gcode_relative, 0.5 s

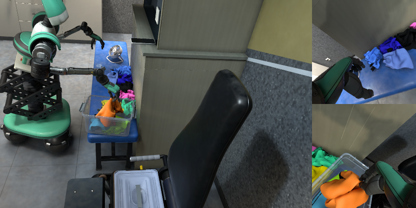R 524 -478 257, 0 0 -100, 95 -33 0, 0, tips 16 37 124, 22 50 126, 4 46 125, -12 47 122, -28 88 110. L 514 304 255, 1 0 -100, -100 2 -1, 72, tips 15 -3 125, 21 -90 125, 4 -90 125, -12 -91 122, -28 -92 108. Base. Camera 247 -1902 1300, 31 75 -59, 95 -30 11

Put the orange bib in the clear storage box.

T1 G91 G1 X14.6 Y-4.0 Z-109.8
T2 G91 G1 X0.0 Y0.0 Z0.0 A0.0 B0.0 C0.0 S71.8
